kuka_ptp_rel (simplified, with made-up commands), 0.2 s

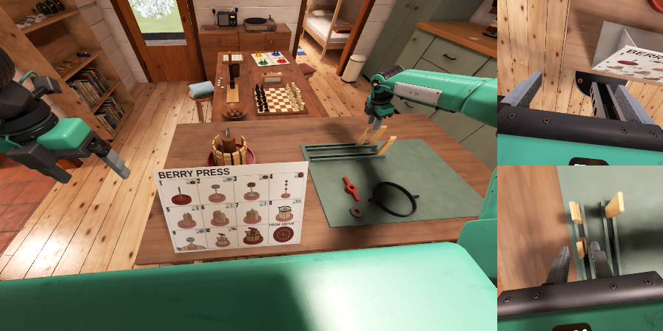R joints 103 52 -122 64 -93 78 102, 684 -605 150, 0 -34 -94, -100 1 0, 32. L joints 110 72 -80 137 -64 104 -110, 349 298 337, 0 0 -100, 1 -100 0, 110. Torso joints 634. Base. Camera 130 -6 617, 61 -5 -79, -8 -100 0

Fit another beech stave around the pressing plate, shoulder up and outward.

R: PTP_REL {A1 -1.08, A2 -0.20, A3 0.04, A4 -0.41, A5 -0.06, A6 -0.85, A7 0.12}
R: GRIP(21.7)
